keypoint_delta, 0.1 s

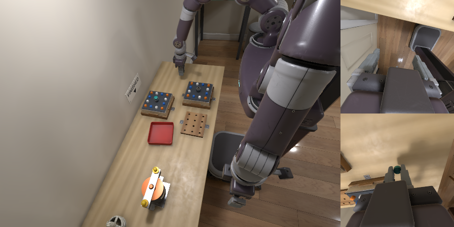R -14 734 864, -1 100 1, 30 -1 96, 21. L 128 555 122, 0 100 -1, 28 1 96, 94. Base. Camera 800, -10 80 59, 99 12 0

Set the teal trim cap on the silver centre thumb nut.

R524485457507500517495501477 L500500500500500500500500500 B500500500
